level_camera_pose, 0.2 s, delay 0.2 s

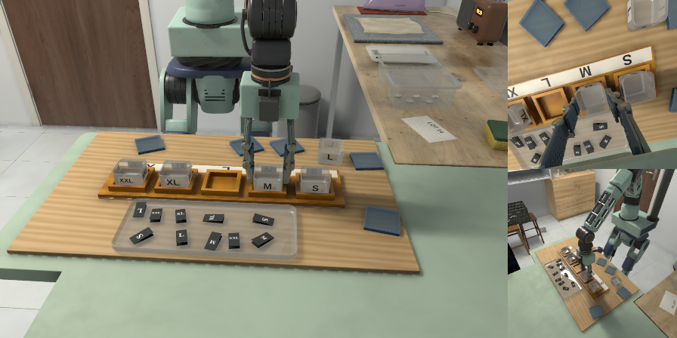R 27 433 634, 0 100 0, 100 0 -8, 52. Base. Camera 492, 0 56 83, 100 0 0
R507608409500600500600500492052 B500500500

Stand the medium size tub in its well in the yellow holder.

R507608408499600501600501492066
